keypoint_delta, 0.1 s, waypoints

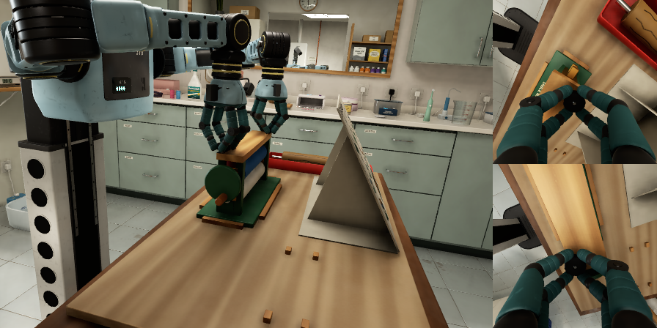R -38 158 687, 0 100 1, 82 0 -58, 4, tips 19 -9 131, 19 11 131, -19 11 131, -19 -10 131. L 72 159 926, 1 100 0, 95 -1 30, 6, tips 19 11 130, 19 -11 130, -19 -11 130, -19 9 130. Base. Camera 340, 2 28 96, 100 -6 0

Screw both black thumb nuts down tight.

R499500499513499505487499496t499501500i500498500m500498500r500501500 L499498501495501486506501514t499492497i500512494m500511495r500490496 B500499500
